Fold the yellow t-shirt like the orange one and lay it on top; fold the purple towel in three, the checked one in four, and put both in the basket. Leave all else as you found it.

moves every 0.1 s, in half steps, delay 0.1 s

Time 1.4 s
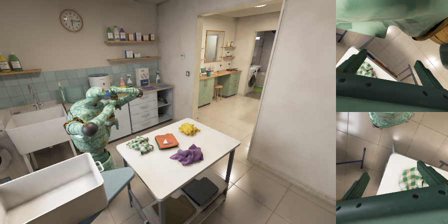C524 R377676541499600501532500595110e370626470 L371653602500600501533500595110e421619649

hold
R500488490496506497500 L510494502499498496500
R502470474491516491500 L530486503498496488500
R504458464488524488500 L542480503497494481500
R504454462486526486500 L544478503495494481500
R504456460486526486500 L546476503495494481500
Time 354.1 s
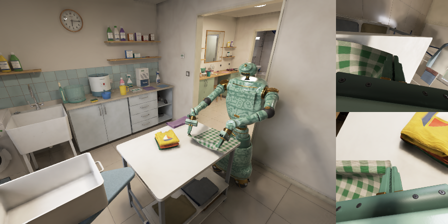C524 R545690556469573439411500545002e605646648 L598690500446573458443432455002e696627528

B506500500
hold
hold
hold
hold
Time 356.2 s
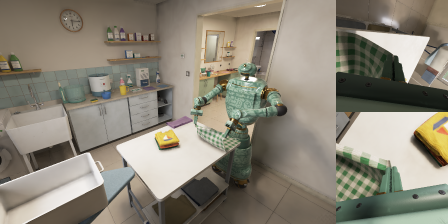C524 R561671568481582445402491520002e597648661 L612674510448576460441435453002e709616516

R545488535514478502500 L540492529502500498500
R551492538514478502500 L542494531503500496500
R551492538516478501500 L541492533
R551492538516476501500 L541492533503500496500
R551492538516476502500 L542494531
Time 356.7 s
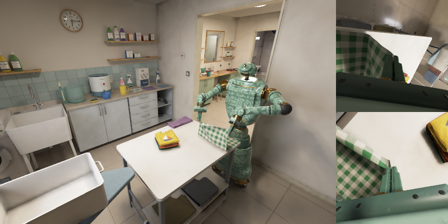C524 R574667577489588453401487500002e594647667 L623670519450578461439437452002e716614514

R551500538516476502500 L542502531503500496500
R551510538516476501500 L544508531503500496500
R551514536516476501500e498502514 L544512531503500496500
R549514536516478502500 L542514531503498496500e515496496
R549514538516478502500 L541514533503500494500
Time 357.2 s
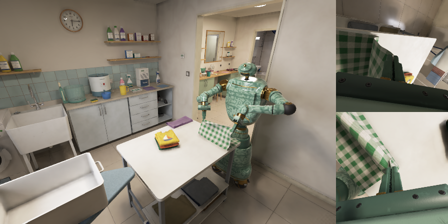C524 R587668587496593464404487477002e592646672 L634671527452580463437440451002e722613513

R549516538514478502500 L541512533503500494500
R543520533514478500500 L538518528503500496500
R536526526512480500500 L533524523503500496500
R531528523512482502500 L529526521503500496500
R531530523512484502500 L527526520503500496500
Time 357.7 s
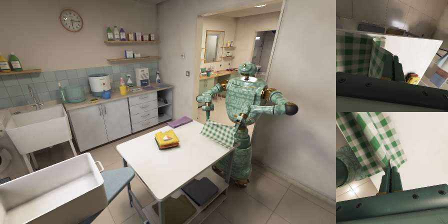C524 R598673595500597475410489458002e592646675 L644676534455582465435443449002e725614512

R532530525512484502500 L527526520503500496500
R532530525512482502500 L529526521
R531530523512482502500 L529526521503500496500
R529530523512484502500 L527528520
R529536523512484502500 L525534520503500496500
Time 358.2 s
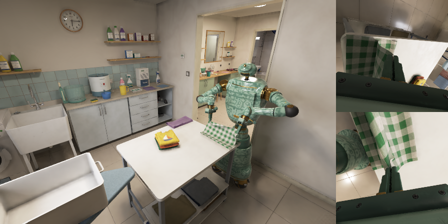C524 R606681601501599485418492443002e592648677 L652682539458584466434446448002e727618512

R527544520510482502500 L525540518
R525548518510482502500e520530501 L524544518502500498500
R524548518512482502500 L524546518502500498500
R523548520512482504500 L524546518503500496500
R522546518512484504500 L522542518503500496500
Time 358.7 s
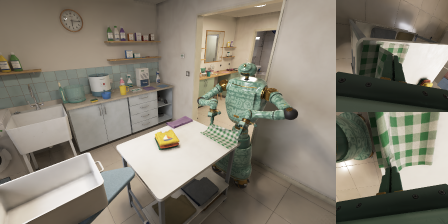C524 R613692606501600495428497431002e596654677 L658693544460586468433448447002e728625513

R514528512 L515526510
R505510505502496500500
L502500500
hold
hold
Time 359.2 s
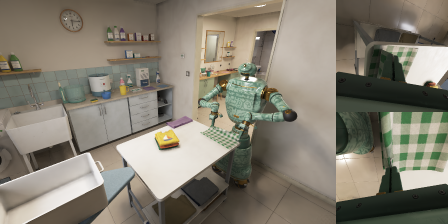C524 R616698609500600500434500425002e598657677 L661699546461587469432450446002e729628514

hold
hold
hold
R498498500
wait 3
R491486494498504500500 L491486493
R480472485496508499500 L480472483500500502500
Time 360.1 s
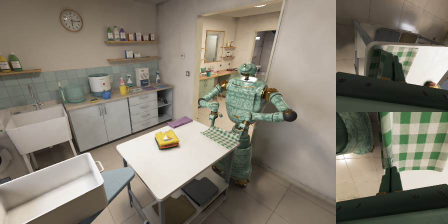C524 R616698609500600499433500425002e598657677 L661699546461587469432450446002e729628514

R475464480494510499500 L475464480e495470495
R475464480494510499500 L477466480500500502500
R475464482494510499500 L477464480498500502500
R475464482492510499500 L477466480
R475464482492510499500 L475464480498500502500
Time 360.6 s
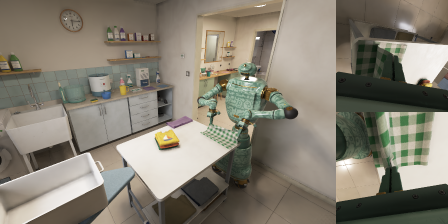C524 R609689603501600494427496432002e595652675 L655690541460586468433448447002e728622513

R475466482494510499500 L477466480
R475464480494510499500 L477464480500500502500
R475464480494512499500 L477466480500500502500
R473466480492514499500e495492491 L473466480498500502500
R469466477490516498500 L469464479497500504500
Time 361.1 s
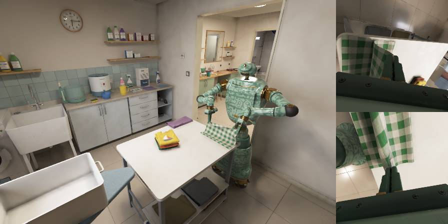C524 R603680598501599488420494440002e593647673 L648682536459585467433447447002e726617512

R469468477488516498500 L467464477497500504500
R469464477488516498500 L470464475497500504500
R469464477488518498500 L469464477497500504500
R467466477488518498500 L469466479
R467466477488516500500 L467466477497500504500
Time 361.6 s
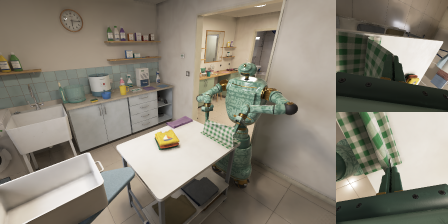C524 R594671592501598478412490454002e591644671 L640673530456583465435444448002e724613512

R467468477490516498500 L467468477
R466482474490518498500 L466482472497500504500
R462500472488518498500 L462498472e477496504
R460510469488518498500 L458508469498500502500
R462512472490516500500 L462510472498500502500
